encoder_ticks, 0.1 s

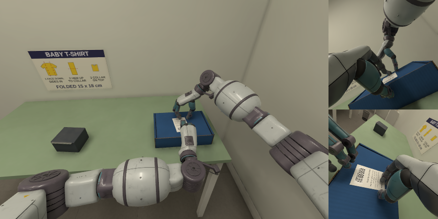R joints 90 30 -48 65 87 -81 -57, 878 -180 875, 0 0 -100, 19 98 0, 25, tips 21 35 153, 30 80 154, 6 81 155. L joints 84 17 -90 106 144 87 -89, 737 -160 884, 81 -5 -59, -59 1 -81, 49, tips 25 -7 156, 30 -77 155, 6 -77 155. Torso joints 413. Base. Head -5 35. Camera 231 -8 1382, 82 -7 -57, -9 -100 0
3076,2395,1506,2788,3037,1128,1401,25,21,35,153,30,80,154,6,81,155,3001,2239,1026,3258,3683,3035,1041,49,25,-7,156,30,-77,155,6,-77,155,413,0,0,2048,1991,2445

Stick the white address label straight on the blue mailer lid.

3075,2394,1505,2787,3035,1129,1402,28,21,35,154,30,85,155,6,81,155,3001,2239,1026,3258,3684,3035,1041,62,29,7,154,30,-76,155,6,-77,155,413,0,0,2048,1990,2445
